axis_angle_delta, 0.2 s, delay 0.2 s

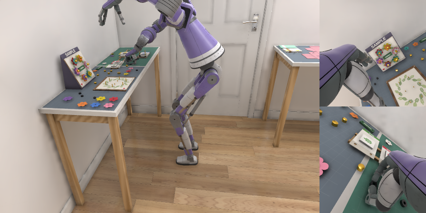R 465 -110 795, 5 0 -100, 100 0 5, 3, tips 18 33 106, 19 59 108, 7 44 66, -10 41 58. L 398 325 1180, 0 0 -100, -100 0 0, 96, tips 15 12 123, 21 -106 124, 4 -106 125, -13 -107 122. Base. Camera -70 1551 1346, 17 -86 -48, -99 -16 -5

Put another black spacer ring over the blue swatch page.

right position: 0.1 0.0 0.7; rotation: -0.50 0.82 -0.28 0.1; gripper: 0.0; thumb: 0.0 0.1 -0.1; index: 0.1 -0.4 -0.1; middle: 0.0 0.1 -0.1; ring: 0.0 0.0 0.0
left position: 0.0 0.0 0.0
base: 0.0 0.0 0.0
